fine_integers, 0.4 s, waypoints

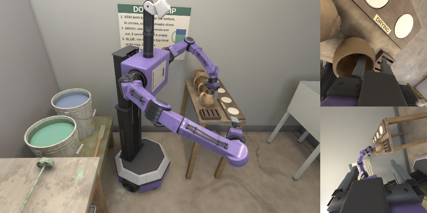R 613 -228 1066, -15 95 -26, 4 -26 -96, 94. L 463 311 881, 26 -17 -95, 79 -53 31, 44. Base. Camera 543 -929 1629, -31 74 -60, 90 42 5
61275,-22787,106593,-18337,-1366,1093,9400,46275,31107,88125,25138,13456,2175,4401,0,0,0

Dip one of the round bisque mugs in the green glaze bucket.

61279,-22777,106588,-18334,-1368,1097,9400,46256,31093,87960,25118,13442,2200,511,-1,-1,5
